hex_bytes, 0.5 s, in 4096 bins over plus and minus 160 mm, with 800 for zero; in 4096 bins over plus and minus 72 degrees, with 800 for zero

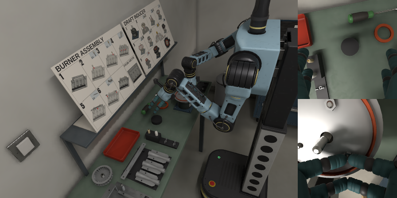R 172 791 1012, 7 100 -1, 22 0 98, 1, tips 19 -8 109, 19 9 109, -19 5 107, -19 -5 107. L -29 691 835, -38 87 33, 65 0 76, 112, tips 19 66 131, 19 -66 131, -19 -66 131, -19 66 132. Base. Camera 876, -8 62 78, 99 13 0

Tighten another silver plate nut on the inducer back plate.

80483F7F57E68036A3E3C80072F87980092C8B98008F589780070889B800800800800800800000800800800800800800800800800800800800800800800
